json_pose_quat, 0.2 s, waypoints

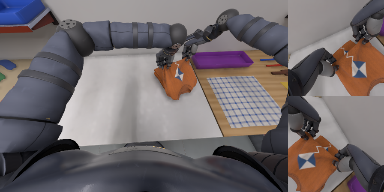R 611 -237 157, -24 -1 -97, 72 67 -18, 0, tips 17 47 121, 20 62 127, 3 53 124, -12 50 121, -28 52 110. L 540 -117 159, -13 -21 -97, -94 -29 18, 0, tips 14 -45 121, 16 -61 126, 3 -59 126, -13 -53 121, -28 -55 109. Camera 117 2 544, 51 2 -86, 4 -100 0
{"right": {"position": [0.611, -0.237, 0.157], "rotation": [0.109, -0.402, -0.908, 0.051], "gripper": 0.000, "thumb": [0.017, 0.047, 0.121], "index": [0.020, 0.062, 0.127], "middle": [0.003, 0.053, 0.124], "ring": [-0.012, 0.050, 0.121], "little": [-0.028, 0.052, 0.110]}, "left": {"position": [0.540, -0.117, 0.159], "rotation": [0.122, 0.802, -0.585, 0.009], "gripper": 0.000, "thumb": [0.014, -0.045, 0.121], "index": [0.016, -0.061, 0.126], "middle": [0.003, -0.059, 0.126], "ring": [-0.013, -0.053, 0.121], "little": [-0.028, -0.055, 0.109]}}

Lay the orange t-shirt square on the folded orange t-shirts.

{"right": {"position": [0.624, -0.230, 0.145], "rotation": [0.111, -0.402, -0.906, 0.066], "thumb": [0.020, 0.075, 0.105], "index": [0.020, 0.034, 0.116], "middle": [0.005, 0.045, 0.120], "little": [-0.028, 0.051, 0.110]}, "left": {"position": [0.553, -0.109, 0.146], "rotation": [0.133, 0.803, -0.581, 0.002], "thumb": [0.020, -0.073, 0.105], "index": [0.020, -0.039, 0.116], "middle": [0.004, -0.048, 0.120], "ring": [-0.013, -0.053, 0.122]}}
